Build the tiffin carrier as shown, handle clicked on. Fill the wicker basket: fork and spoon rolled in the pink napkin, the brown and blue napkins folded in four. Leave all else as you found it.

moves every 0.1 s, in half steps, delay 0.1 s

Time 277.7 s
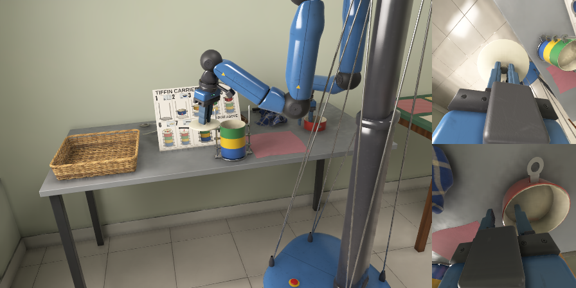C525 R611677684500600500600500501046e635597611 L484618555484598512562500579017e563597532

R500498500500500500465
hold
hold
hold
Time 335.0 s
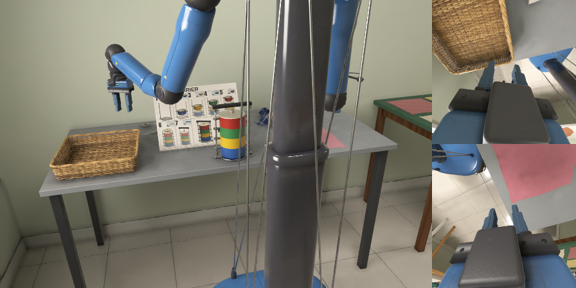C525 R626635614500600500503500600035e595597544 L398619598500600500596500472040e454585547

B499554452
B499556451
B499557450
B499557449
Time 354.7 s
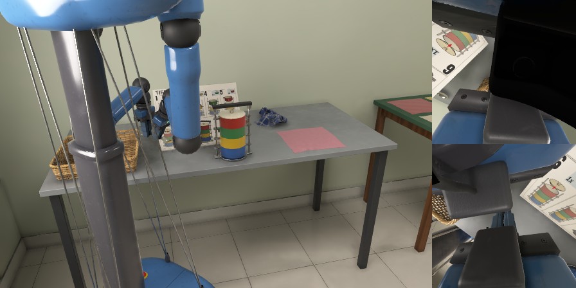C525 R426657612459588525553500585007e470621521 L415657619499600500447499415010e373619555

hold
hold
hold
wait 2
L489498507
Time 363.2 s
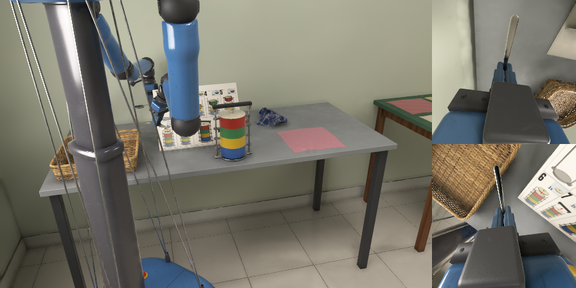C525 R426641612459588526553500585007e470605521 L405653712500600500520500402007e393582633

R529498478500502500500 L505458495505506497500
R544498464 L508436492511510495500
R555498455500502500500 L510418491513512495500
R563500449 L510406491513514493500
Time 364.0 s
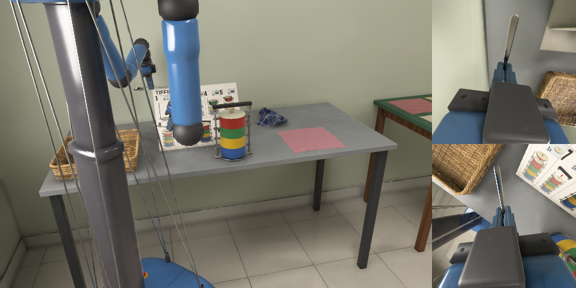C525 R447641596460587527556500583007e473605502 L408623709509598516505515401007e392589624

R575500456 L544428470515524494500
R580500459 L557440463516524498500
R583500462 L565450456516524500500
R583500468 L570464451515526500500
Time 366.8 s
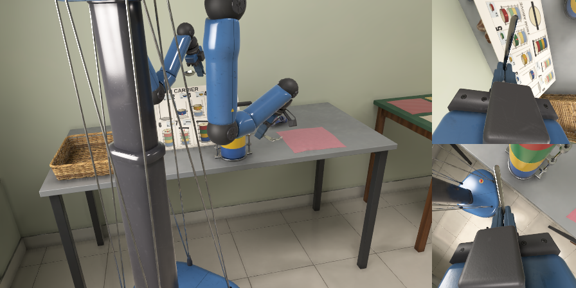C525 R539641568459588524551500586007e500606503 L481600664523590537464543417007e432599592

B524437519
B524437519
B523437518
B522440517
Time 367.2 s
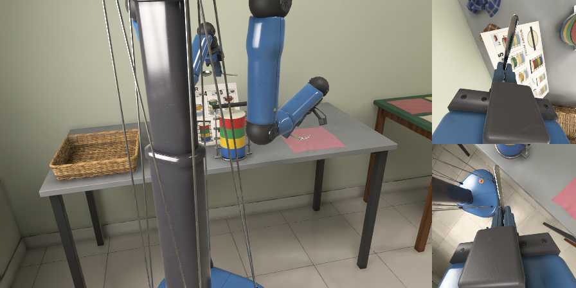C525 R566641568458588522546500589007e530606501 L502600661520590538468543416007e457599586

B521444516
B519450514
B516456513
B514463511
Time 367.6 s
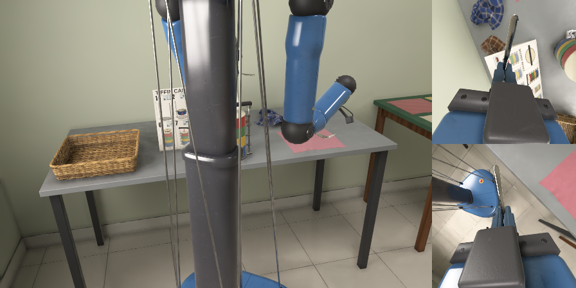C525 R586641569457588520542500591007e557606500 L519600659519590539472543414007e480599582

B511470509
B508479506
B504487503
B502494502
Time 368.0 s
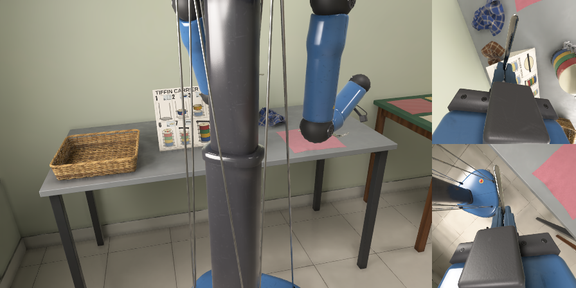C525 R599641570456588519539500592007e572606501 L530600658517590540474543414007e493599580

B503494505
B507486511
B513475518
B518465525
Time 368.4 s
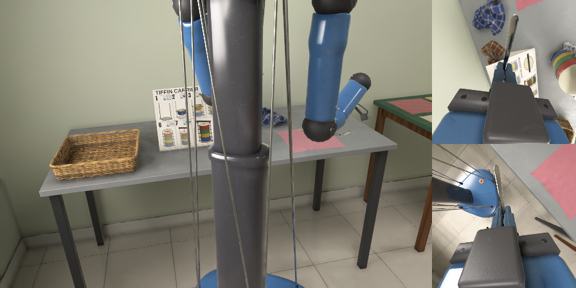C525 R601641571456588518538499593007e576606502 L529600658517590540476543413007e495599579

B522458531
B525451536
L504500500500500502500 B528447539
B530444542
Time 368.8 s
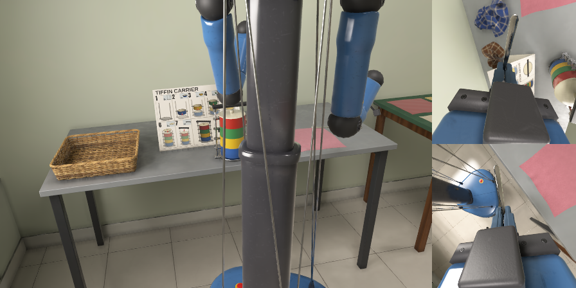C525 R618641582454588514528500596007e597606509 L538600661512590542485543411007e509599579

B532443544
B532443545
L502500502 B531444544
B530446541
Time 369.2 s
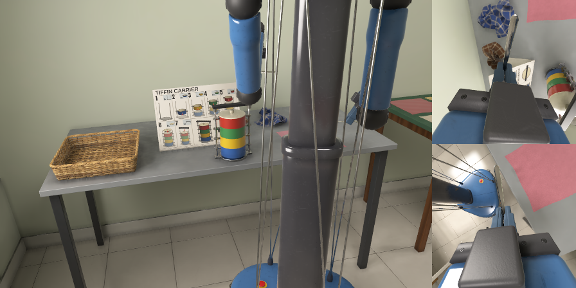C525 R633641595453588508516500599007e624606522 L544600664507590543495543410007e528599580

B528449538
B524454534
B520461530
B516469524
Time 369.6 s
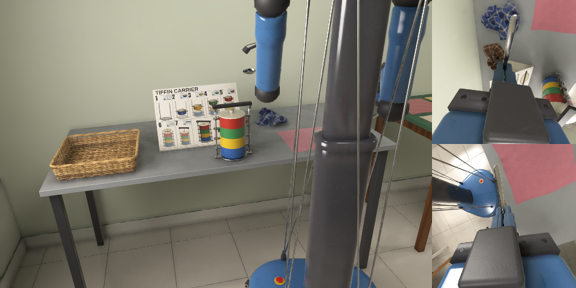C525 R650641613452588502503500600007e648606537 L553600670501590543507543410007e545599583

B511478517
B506487510
B503495505
B506498505
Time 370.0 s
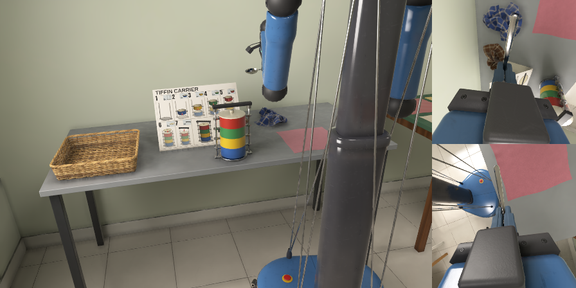C525 R655641620452588499499500600007e658606545 L555600672499590543511543410007e553599585

B512496511
B520493519
B526491526
R505504509497500501500 B531489529
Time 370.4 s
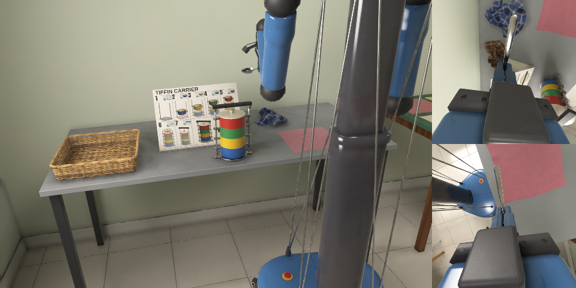C525 R651641626453588498495499600007e659606551 L550600674498590544515543411007e553599588

B534488531
R499500502 L499500502 B534488532
B531489531
B527491527
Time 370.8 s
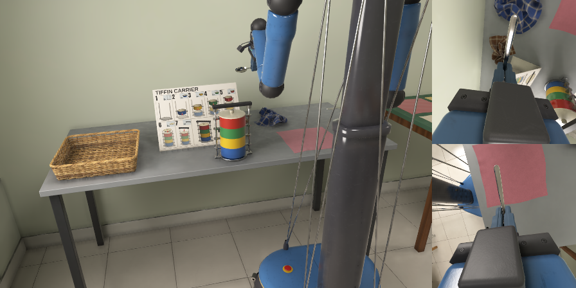C525 R648641647453588492485500599007e661606571 L542600685494590543523543413007e552599598

B521493522
B515495515
B507497508
hold
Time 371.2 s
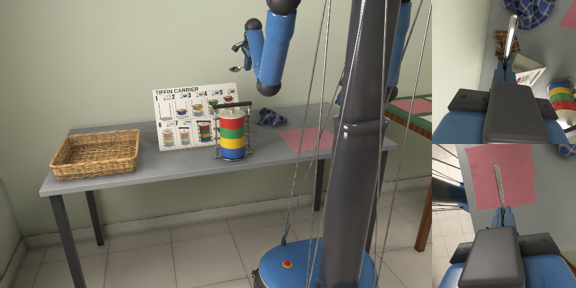C525 R643641658453588490479501598007e661606585 L535600690491590542529543414007e551599604

hold
hold
hold
hold
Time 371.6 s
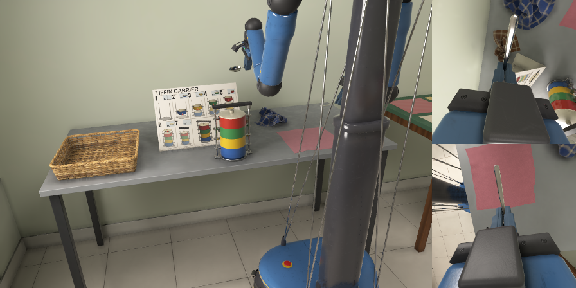C525 R643641656453588490479500598007e661606585 L535600688491590543529543415007e551599604

hold
hold
hold
hold
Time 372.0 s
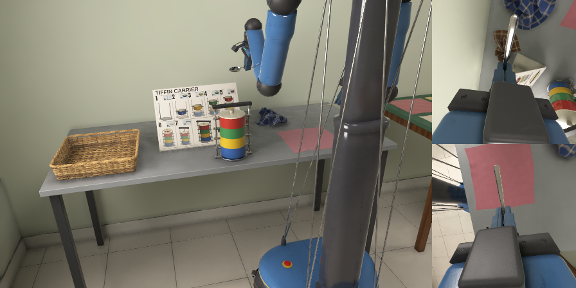C525 R643641657453588490479500598007e661606585 L535600689491590542529543414007e551599604

E497500
E479500
E449500
E420500
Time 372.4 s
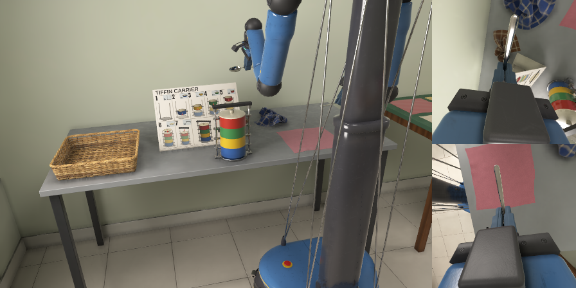C525 R643641657453588490479500598007e661606585 L535600688491590542529543414007e551599604

E407500
E417500
E445500
hold
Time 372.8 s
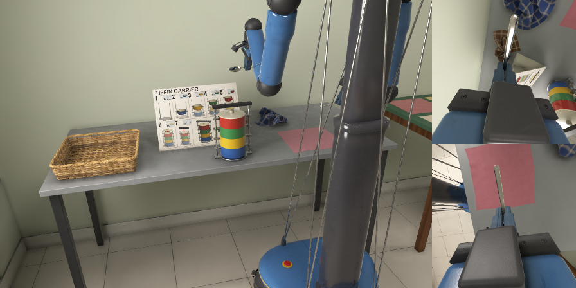C525 R643641657453588490479500598007e661606585 L535600689491590542529543414007e551599604

hold
hold
hold
hold
hold
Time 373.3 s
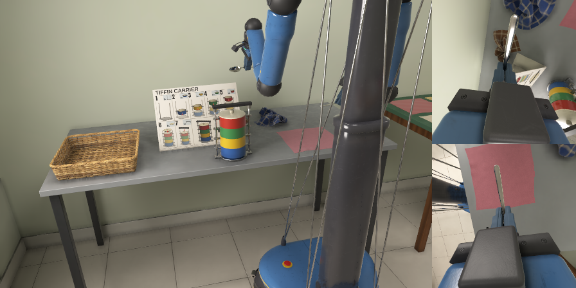C525 R643641657453588490479500598007e661606585 L535600689491590542529543414007e551599604

R488510499 L517504491500502500500
R474522498 L538510481498504502500
R460534497 L557516473496506504500
R450542496 L571520468496508502500
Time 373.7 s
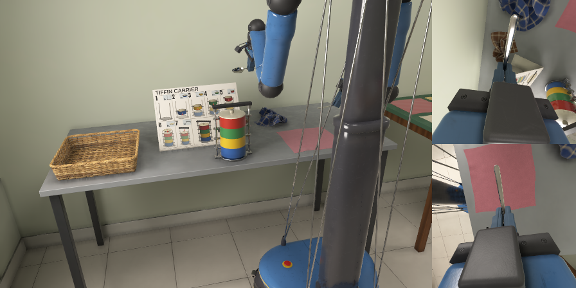C525 R639644657453588490479500598007e662606585 L540602686491591542527542413007e552600602

R442550495 L582530461496510502500
R438554495 L582538457492510503500
R436556494502502500500 L572554454486506501500
R434556496 L561568451480504496500
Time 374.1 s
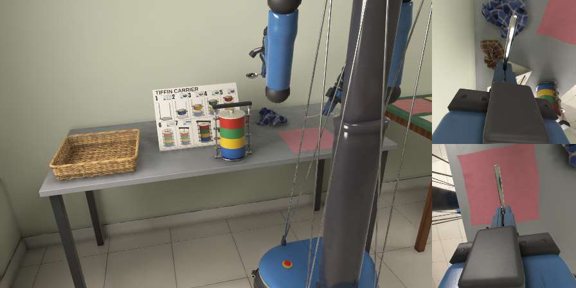C525 R626656656454588490479500598007e663605583 L558609678491592537520538410007e558603593

R434554496 L548580452476502494500
R438554497 L538586453474502494500
R448552497 L532590453472502494500
R462546499 L532588455474500494500
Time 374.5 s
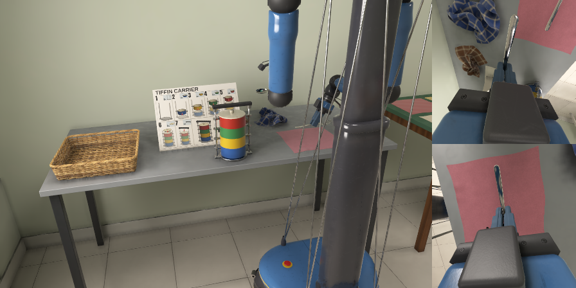C525 R613668655454588490479500598007e664606585 L568627667496598520520521404007e559605585

R478538498 L530578458476500494500
R490532499 L525566462480500496500
R498526500 L519550472486500497500
R500522500 L514534481490500497500
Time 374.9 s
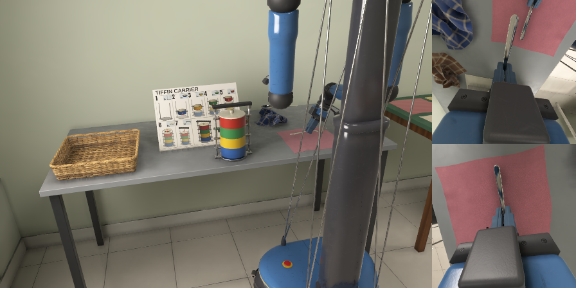C525 R608677655453588490480500598007e664606588 L574644658499600504520504402007e559605581

R500518500 L507516491
R500512500 L502504498498500500500
hold
R500500500
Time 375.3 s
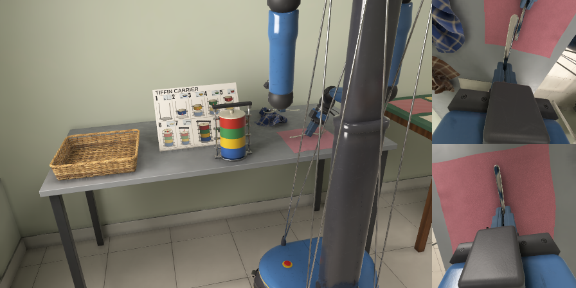C525 R608680655453588491480500598007e663606589 L575647657500600500520500402007e559605580

hold
hold
R500500500500500500513
hold
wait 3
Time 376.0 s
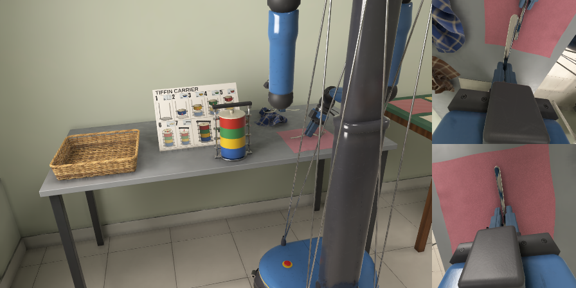C525 R608680655453588491480500598019e663606589 L575647657500600500520500402007e559605580

hold
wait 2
R504490500
R506480501
R510470503
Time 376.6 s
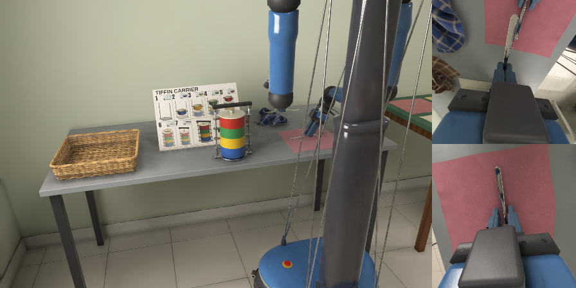C525 R609679655453588491480500598020e663606589 L575647657500600500520500402007e559605580

R516466505502500500516 L502500498
R527468514503500494500 L510506499
R538474523503500484500 L522514502
R547480534504500478500 L536524505
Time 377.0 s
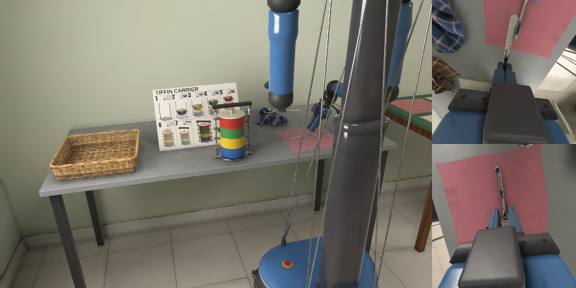C525 R611674656454588491480499598020e664606587 L576647657500600500520500402007e559605580

R553486541504500474500 L546530506
R556490543504500472500 L552534505
R557490541504502472500 L554536505
R557490541506502472500 L556536505
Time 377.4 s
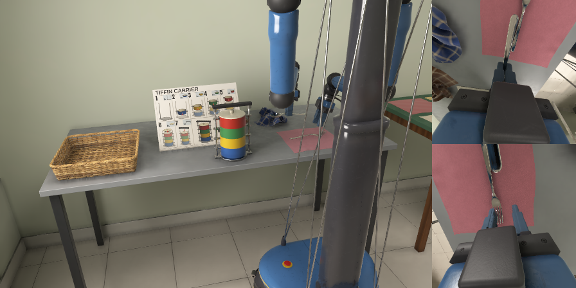C525 R622670664469595494480499598036e662606592 L584653657500600500520500402007e561605582

R555490541506500474500 L556536505
R551490539504500476500 L550538504
R545490532504500478500 L546540506
R532492525504500482500 L542540506
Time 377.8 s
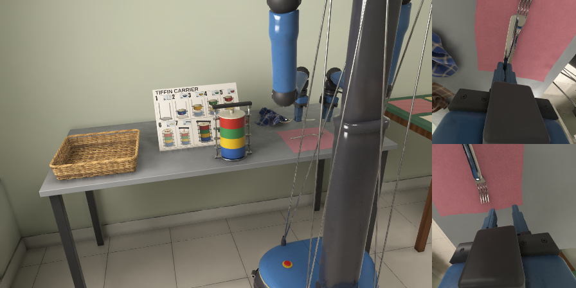C525 R634667673488599498480499598036e661606597 L596662659499600500520500402007e564604586

R521496516501500488500 L538538505
R511498507 L534534503
R504498502 L530530503
L522524502
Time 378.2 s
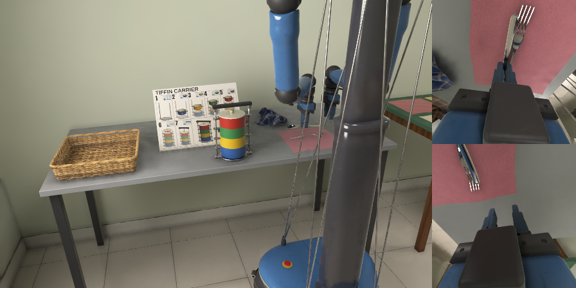C525 R641666678500600500480500598036e660605600 L606671660500600500520500402007e568603590

L514516501
L506506501
L502500500
L500500500500502500500
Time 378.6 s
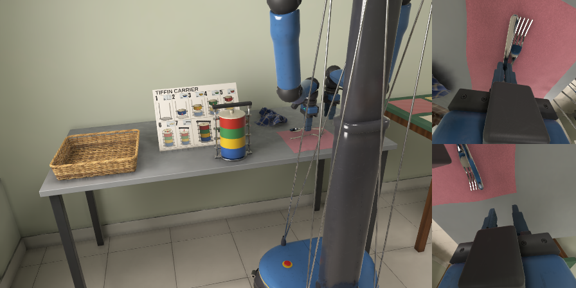C525 R641666678500600500480500598036e660605600 L609675660500600500520500402007e570602592

hold
hold
L501500492
L504500480
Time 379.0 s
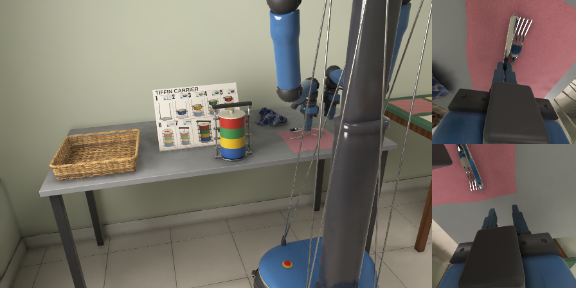C525 R641666678499600500480500598036e660605600 L609675660500600500519500402007e570602592

L505502468
L507504461500498500500
L505510464
L504514476
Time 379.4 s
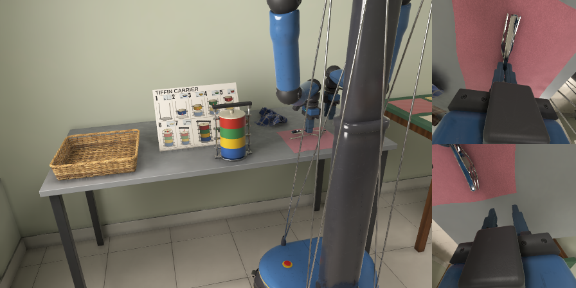C525 R641666678499600500480500598036e660605600 L610676654500600500520500402007e568603587

L503516490
L502516498
L500512500
L500508500
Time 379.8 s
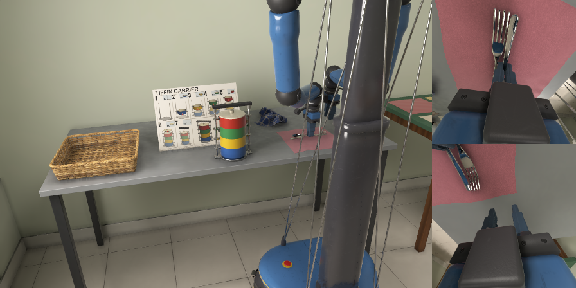C525 R641666678499600500480500598036e660605600 L611679651500600500520500402007e568604586

hold
hold
hold
L500500500500500500510
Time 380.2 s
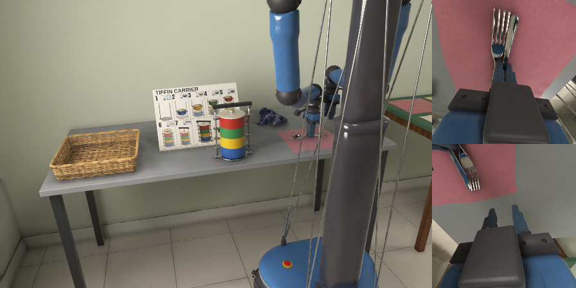C525 R641666678499600500480500598036e660605600 L611681651500600500520500402007e568604586

L500500500500500500507
hold
hold
hold
hold
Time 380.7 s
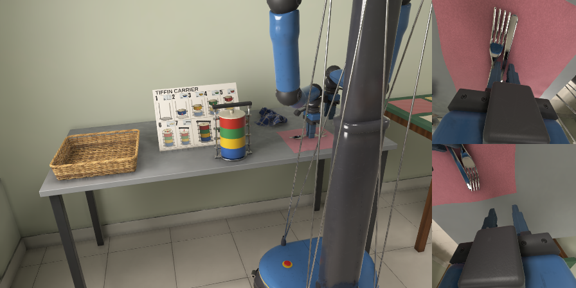C525 R641666678499600500480500598036e660605600 L611681651500600500520500402017e568604586

hold
hold
hold
hold
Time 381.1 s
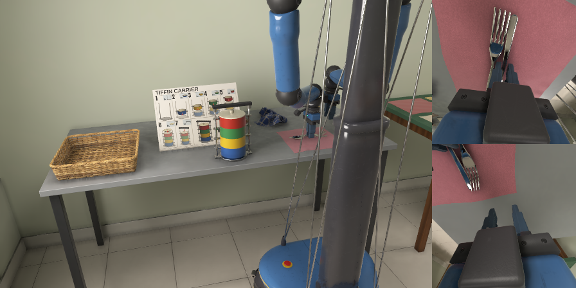C525 R641666678499600500480500598036e660605600 L611681651500600500520500402014e568604586

hold
L500490500
R500500500502500498500 L500480500
L498472500
R500500498500500500504 L494466503500502500516
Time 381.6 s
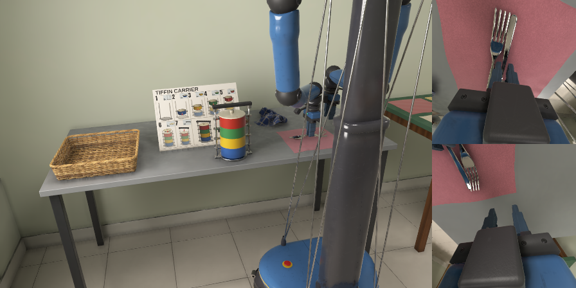C525 R641666678500600501480499598036e660605600 L611678651500600500520500402014e567604586

R492504499 L476468520
R482512498 L457476536
R470520497 L442486547
R460526496 L435496553500500500526
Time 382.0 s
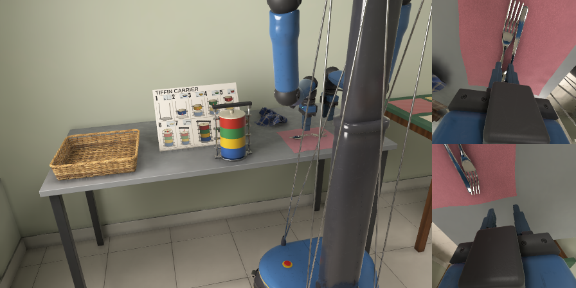C525 R638668677500600500480500598040e660605600 L604672656500600500519500402017e566604586

R456528496 L441508549
R458528494 L452520540500500500500
R458528494 L465524531
R458526496 L474524524
